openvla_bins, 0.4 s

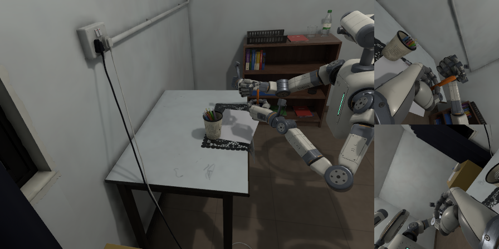R 327 -180 1069, 68 13 -72, -71 37 -60, 0, tips 17 36 106, 20 50 108, 6 45 64, -10 42 57, -22 41 52. L 335 -116 1116, 19 -60 78, 97 -3 -26, 0, tips 19 -35 106, 19 -55 108, 6 -45 63, -10 -43 56, -22 -42 51. Camera 1439, -9 -84 -53

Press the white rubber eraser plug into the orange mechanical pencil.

128 131 130 128 128 128 0 128 128 128 128 128 128 128 128 128 128 128 128 128 128 128 128 128 128 128 128 128 1 128 128 128 128 128 128 128 128 128 128 128 128 128 128 128
